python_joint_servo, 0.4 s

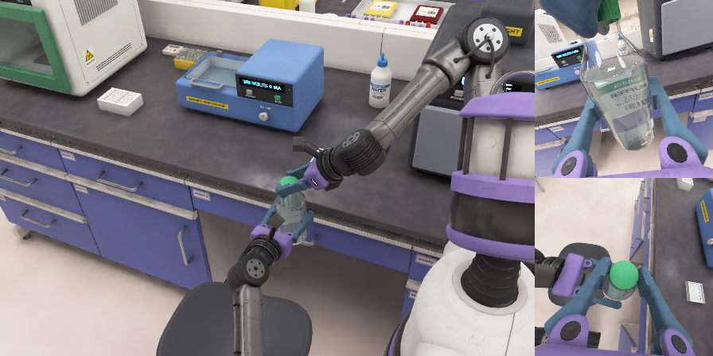R joints -22 135 38 137 -111 56 94, 462 -232 213, 76 -3 -65, -4 -100 0, 39. L joints 51 0 -60 80 103 -35 125, 461 -237 117, -3 -100 -5, -100 3 0, 70. Torso joints 110. Camera 95 542 964, 36 -67 -65, -90 -43 -6
right.servo_j([-0.377, 2.362, 0.667, 2.396, -1.934, 0.984, 1.647])
right.gripper.move(0.039)
left.servo_j([0.895, -0.003, -1.042, 1.405, 1.803, -0.607, 2.184])
left.gripper.move(0.070)
torso.move(0.110)

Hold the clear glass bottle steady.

right.servo_j([-0.378, 2.362, 0.667, 2.396, -1.935, 0.984, 1.647])
right.gripper.move(0.058)
left.servo_j([0.897, -0.003, -1.043, 1.407, 1.801, -0.605, 2.186])
left.gripper.move(0.066)
